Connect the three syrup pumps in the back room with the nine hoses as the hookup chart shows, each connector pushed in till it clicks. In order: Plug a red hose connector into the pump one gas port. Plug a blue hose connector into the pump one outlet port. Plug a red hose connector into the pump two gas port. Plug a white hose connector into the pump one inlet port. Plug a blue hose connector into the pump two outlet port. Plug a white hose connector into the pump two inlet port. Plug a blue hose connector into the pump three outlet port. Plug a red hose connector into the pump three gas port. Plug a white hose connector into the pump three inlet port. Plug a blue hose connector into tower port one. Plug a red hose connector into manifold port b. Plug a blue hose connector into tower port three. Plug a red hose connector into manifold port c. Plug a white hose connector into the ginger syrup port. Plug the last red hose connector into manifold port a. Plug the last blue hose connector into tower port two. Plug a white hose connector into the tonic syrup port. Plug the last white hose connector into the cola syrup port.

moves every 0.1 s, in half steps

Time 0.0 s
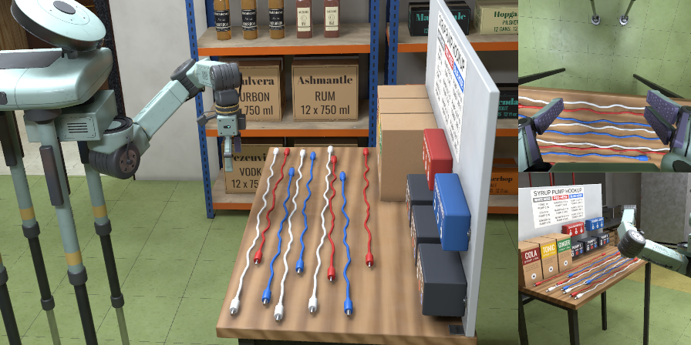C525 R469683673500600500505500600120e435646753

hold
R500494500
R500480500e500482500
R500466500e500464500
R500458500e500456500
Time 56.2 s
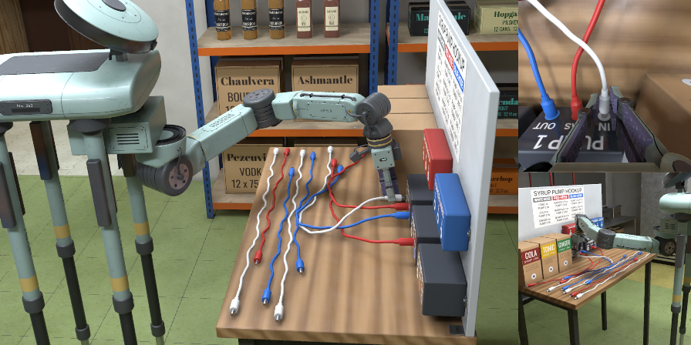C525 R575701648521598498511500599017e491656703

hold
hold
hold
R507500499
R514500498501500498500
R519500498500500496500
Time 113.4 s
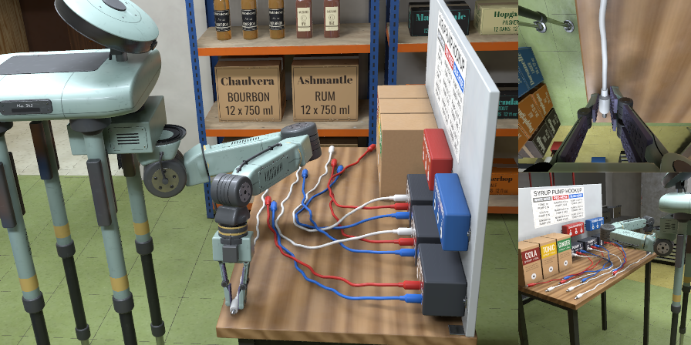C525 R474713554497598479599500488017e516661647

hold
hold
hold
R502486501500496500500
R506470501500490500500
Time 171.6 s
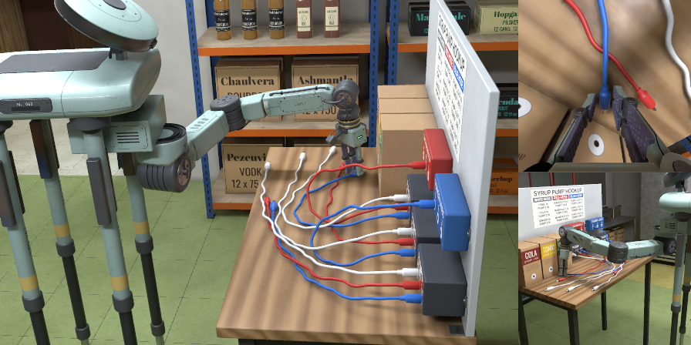C525 R560711711513599507450500586027e465667724

R500512500
hold
hold
R500500500500500500473
hold
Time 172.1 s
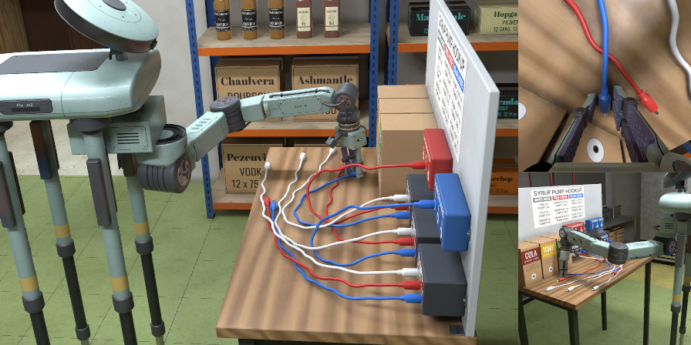C525 R560713711513599507450500586026e465668724

hold
hold
hold
hold
hold
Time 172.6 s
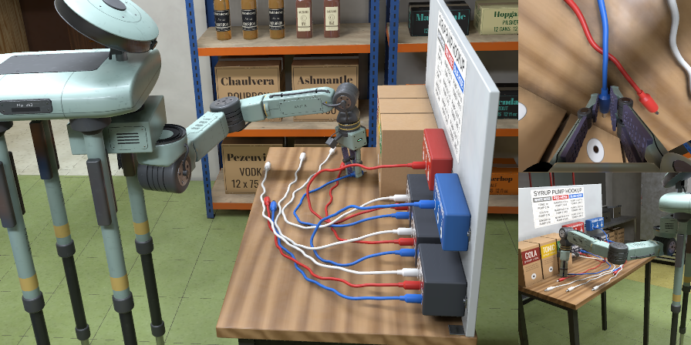C525 R560713711513599507450500586017e465668724

hold
hold
hold
R500500500502500496500
R502500501505500494500
R502500501506500492500
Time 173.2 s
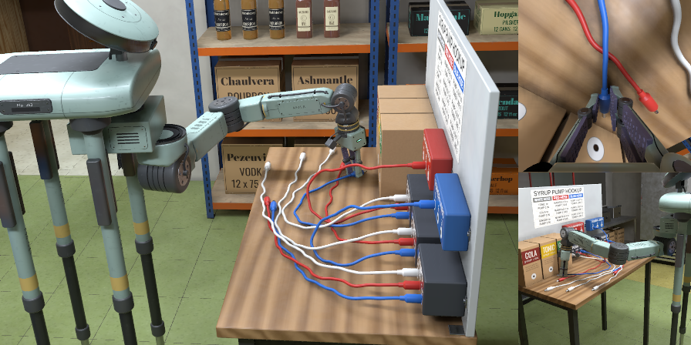C525 R560713711516598510450500586017e464668724

R500502500504500493510
R500502500503500495508
R500500500501500498500
hold
hold
R498500499
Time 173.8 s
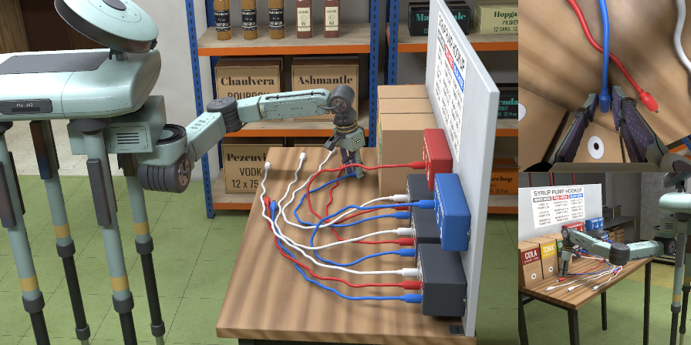C525 R560713711519598511450500586025e462668725

R496500498499500502475
hold
hold
hold
hold
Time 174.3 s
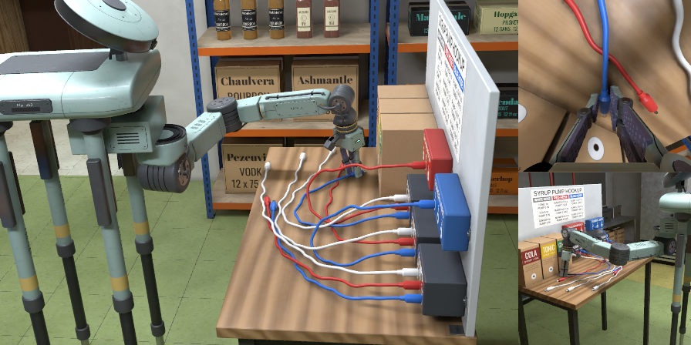C525 R560713711518598511450500586017e462668725

hold
hold
hold
R496486498500502500500
R491468495498504499500
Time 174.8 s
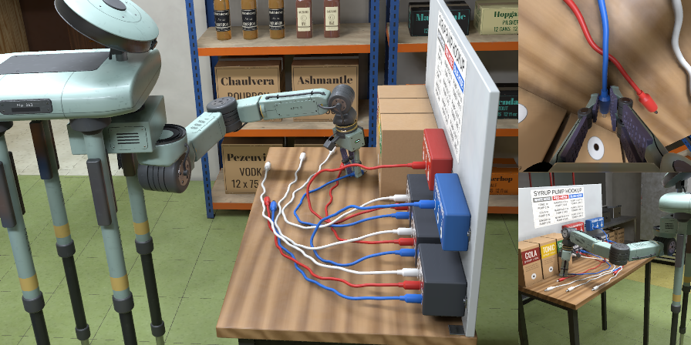C525 R559712711518598511450500587017e462668725

R484440492496506498500e487472503
R479418484496510498500e486462502
R474406473496512498500e487458500
R471406460496512498500e490460497
R470416444496514498500e491462495
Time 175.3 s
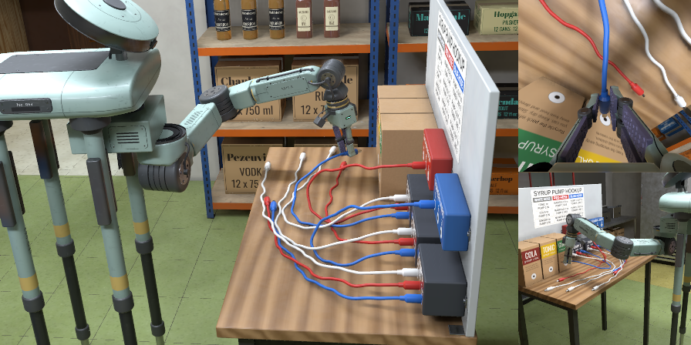C525 R553690704521598506458503591017e458658726

R471428429496514498500e494466495
R471436417497514496500e498474495
R470442410496512495500e504476493
R470446406496512495500e507474490
R470446406496514495500e511472488
